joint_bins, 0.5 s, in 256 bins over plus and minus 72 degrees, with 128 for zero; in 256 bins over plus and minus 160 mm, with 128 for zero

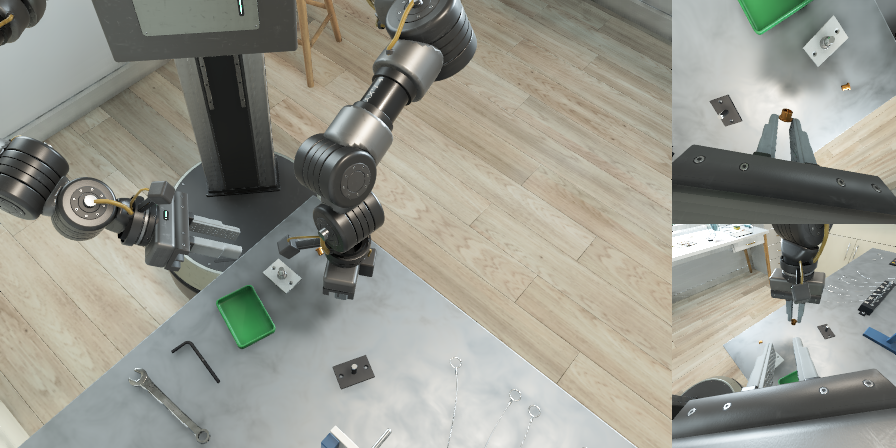R joints 85 24 -77 89 -45 18 62, 586 39 198, 2 86 -51, 99 7 16, 26. L joints 108 16 -121 73 -70 24 39, 622 205 89, -1 0 -100, -95 30 1, 17. Torso joints 667. Camera 1049 122 959, -53 8 -84, 12 99 2

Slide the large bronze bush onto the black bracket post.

104 120 150 121 133 119 191 60 120 149 157 129 128 140 188 0 129
